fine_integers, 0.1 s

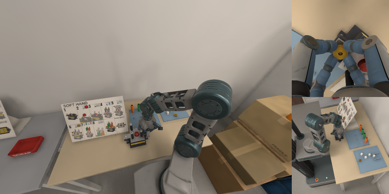R 371 78 113, 1 1 -100, 9 100 1, 22, tips 0 -21 157, 21 0 157, 0 21 157, -21 0 157. Base. Camera 22 148 748, 74 -13 -67, -17 -99 0
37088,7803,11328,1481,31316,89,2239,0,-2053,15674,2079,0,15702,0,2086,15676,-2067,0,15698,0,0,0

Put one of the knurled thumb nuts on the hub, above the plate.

37086,7805,11212,2330,31266,86,786,0,-923,15119,377,300,14900,0,386,14863,-366,300,14895,-3,6,0
